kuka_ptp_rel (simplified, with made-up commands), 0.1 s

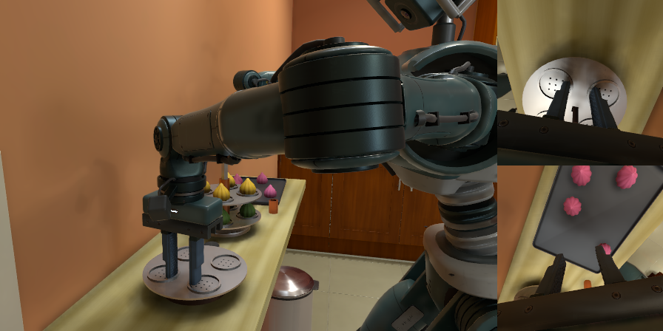R joints 104 53 -102 101 -81 88 -87, 465 -255 982, -1 1 -100, -71 -70 0, 46. L joints 98 66 -108 112 -91 78 -52, 418 303 904, 2 -1 -100, 99 -15 2, 31. Torso joints 379. Base. Camera 188 800 1188, 24 -95 -21, -97 -25 1

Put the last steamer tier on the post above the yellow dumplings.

L: PTP_REL {A1 0.19, A2 0.05, A3 0.15, A4 0.06, A5 0.18, A6 0.28, A7 -0.02}
L: GRIP(0.1)
